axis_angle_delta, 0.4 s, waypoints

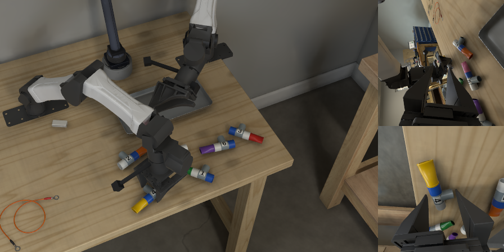R 501 -95 820, 0 8 -100, -96 -29 -2, 64. L 319 -4 949, 50 -76 -41, -11 42 -90, 34. Camera 1245 -395 2139, -54 30 -78, 44 90 4

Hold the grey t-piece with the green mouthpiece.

right position: -0.7 0.1 4.4; rotation: 0.37 -0.38 -0.85 9.5; gripper: 5.9
left position: 0.2 0.0 -0.1; rotation: 0.74 -0.60 -0.31 1.9
